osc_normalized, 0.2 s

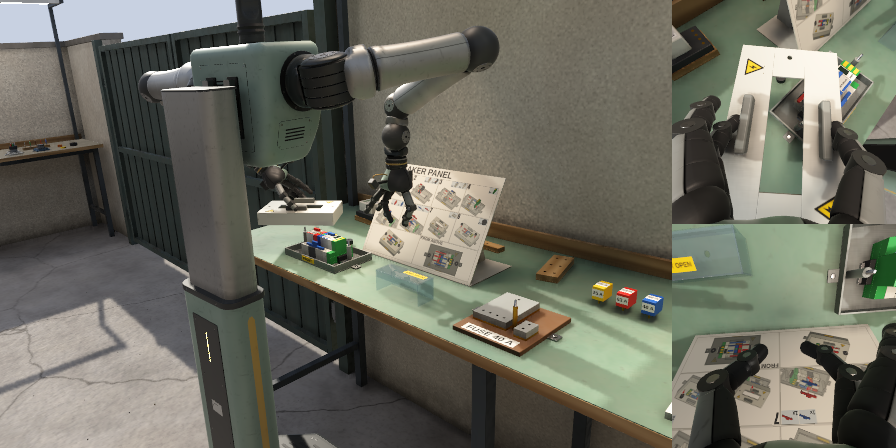R 370 -163 153, -2 0 -100, 7 100 0, 37, tips 0 -28 145, 23 103 129, 0 27 147, -23 101 131. L 337 230 155, 39 -55 -74, -82 -57 0, 101, tips 0 62 146, 23 -77 145, 0 -56 149, -23 -81 144. Base. Camera -753 -1122 603, 65 70 -29, 72 -69 -6

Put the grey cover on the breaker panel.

[0.000, 0.000, 0.000, 0.000, 0.000, 0.000, 0.41, 0.000, 0.000, 0.000, 0.000, 0.000, 0.000, 0.000, 0.000, 0.000, 0.000, 0.000, 0.000, -0.028, -0.179, 0.004, 0.000, 0.000, -0.221, -0.37, 0.000, 0.000, 0.000, 0.000, 0.000, 0.000, 0.000, 0.000, 0.000, 0.000, 0.000, 0.000, 0.000, 0.000, 0.000]
